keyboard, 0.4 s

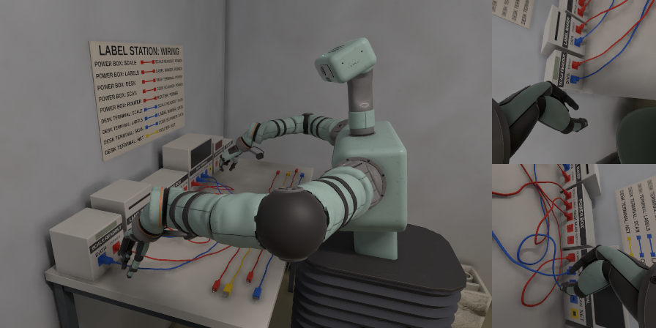R -61 457 1204, -14 90 41, -95 0 -32, 11, tips 13 22 105, 13 56 105, 6 36 62. L -241 459 577, -27 92 -27, 64 -4 -77, 11, tips 13 -22 105, 13 -56 105, 5 -37 62. Base. Camera 574, 1 34 94, 100 -4 0

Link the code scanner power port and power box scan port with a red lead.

R> d35 f1 w58 e17 L> d10 f1 s37 q16 j2 x1
